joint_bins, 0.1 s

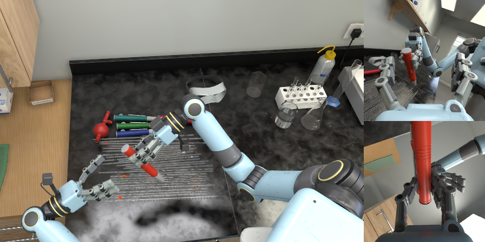R joints 27 7 103 65 -94 -18, 527 -83 272, 27 85 -46, -78 47 42, 22. L joints 47 -3 44 108 -106 119, 536 6 317, -32 -89 32, -82 43 37, 104. Torso joints 592. Camera 141 287 1209, 31 -49 -81, -80 -60 6

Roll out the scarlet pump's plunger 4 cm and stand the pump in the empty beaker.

127 125 129 130 131 127 0 126 127 129 131 129 131 255 128
